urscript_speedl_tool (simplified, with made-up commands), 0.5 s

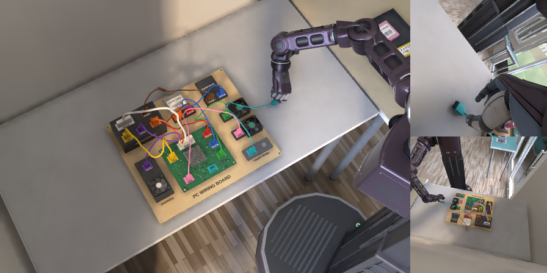R 300 1532 822, -25 96 -10, 37 0 -93, 15, tips 13 20 104, 13 59 105, 5 36 63, -8 34 56, -18 33 50. Base. Camera 1583, 3 92 40, 100 -3 0

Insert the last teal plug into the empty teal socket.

speedl(in_tool([0.016, 0.001, 0.057, -0.03, -0.04, -0.07]), a=5)
rq_move(208)
set_thumb([0.000, 0.000, 0.000])
set_index([0.000, 0.000, 0.000])
set_middle([0.000, 0.000, 0.000])
set_ring([0.000, 0.000, 0.000])
set_little([0.000, 0.000, 0.000])
set_base([0.000, 0.000, 0.000])
